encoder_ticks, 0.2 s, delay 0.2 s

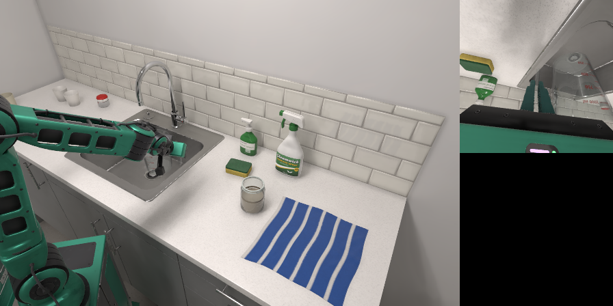R joints -29 3 -4 125 -29 13 -22, 679 327 1014, 28 65 -71, -91 42 4, 9. Camera 689 -616 1713, 15 78 -60, 98 -20 -2
1713,2077,2001,3472,1719,2197,1793,9

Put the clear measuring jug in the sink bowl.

1589,2151,2040,3440,1832,2117,1874,0
